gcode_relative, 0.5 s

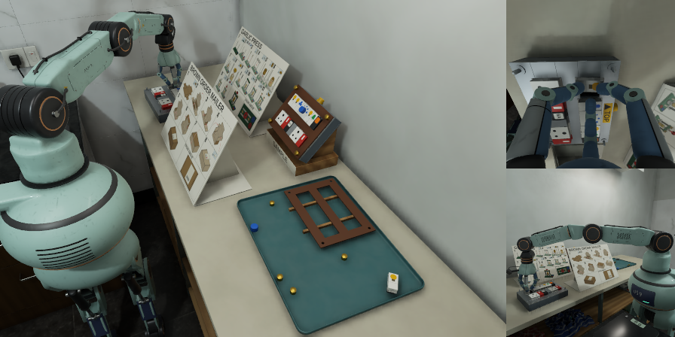R 603 -391 68, 3 -4 -100, -38 -93 2, 22, tips 0 -19 146, 15 10 145, -17 10 146. Base. Camera -886 -252 792, 73 -25 -64, -32 -95 0

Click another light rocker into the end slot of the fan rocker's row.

G91 G1 X0.3 Y-0.1 Z-1.1 A0.0 B0.0 C0.0 S0.0
M100 (thumb) 0.0 13.7 -6.3
M100 (index) -17.6 -9.8 -9.4
M100 (middle) 17.4 -10.5 -9.5
